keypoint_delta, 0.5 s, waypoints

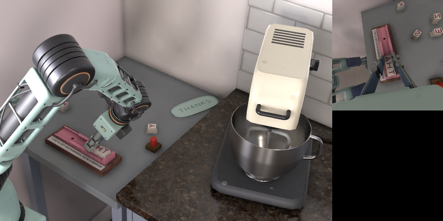R -179 992 1126, -45 83 33, 59 -1 81, 25. Base. Camera 1903, 2 61 79, 100 -3 0

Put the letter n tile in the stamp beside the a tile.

R500500500489500486512500516 B500500500
